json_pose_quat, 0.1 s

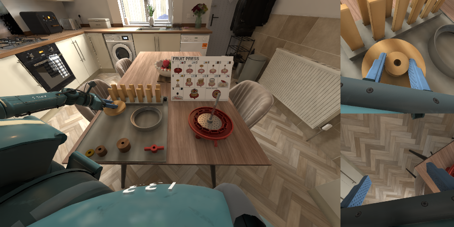R 327 -352 342, 0 0 -100, 0 100 0, 110. L 438 576 79, 72 -25 -65, -33 -94 0, 43. Base. Head 26 43. Camera 104 36 505, 66 32 -68, 43 -90 0
{"right": {"position": [0.327, -0.352, 0.342], "rotation": [0.000, 0.000, -1.000, 0.000], "gripper": 0.110}, "left": {"position": [0.438, 0.576, 0.079], "rotation": [0.071, 0.894, -0.153, 0.415], "gripper": 0.043}, "base": [0.000, 0.000, 0.000], "head": [0.449, 0.751]}

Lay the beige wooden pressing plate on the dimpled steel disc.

{"left": {"position": [0.430, 0.534, 0.110], "rotation": [0.072, 0.894, -0.153, 0.416], "gripper": 0.033}, "head": [0.447, 0.750]}
